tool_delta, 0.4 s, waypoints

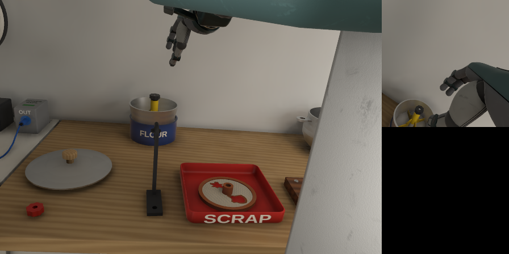R -32 118 765, -34 88 34, -9 -39 92, 49, tips 15 15 124, 24 79 125, 6 79 125. Camera 384, 3 37 93, 100 -9 0

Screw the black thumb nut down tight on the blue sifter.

R491471509491500496499t499500500i500499500m500500500
